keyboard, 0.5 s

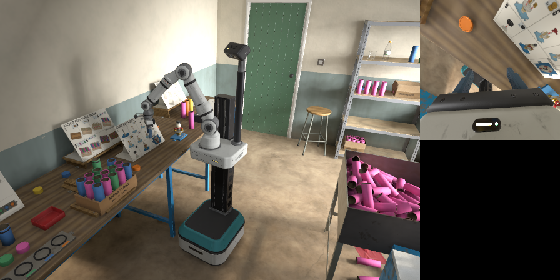R -440 827 1817, 0 100 -1, -36 1 93, 76. Base. Camera 1057, 1 43 90, 100 -1 0

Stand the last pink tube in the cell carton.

> d56 r1 w137
